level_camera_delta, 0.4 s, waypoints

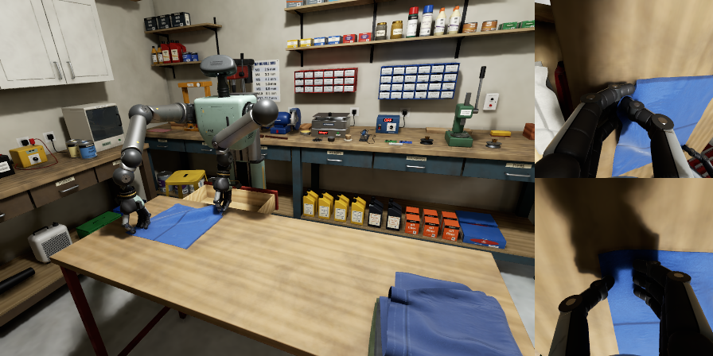R -585 604 1018, 1 100 0, 41 0 91, 26, tips 0 -23 145, 23 21 146, 0 20 146, -23 21 146. L -249 597 1140, -15 94 -30, -40 -34 -85, 0, tips 0 4 145, 23 5 143, 0 -12 150, -23 5 143. Base. Camera 1463, -2 37 93, 100 5 0

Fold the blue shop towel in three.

R500502500500500500501t500500500i500500500m500500500r500500500 L504500508505500497500t500506500i500489502m500508495r500486503 B500500500
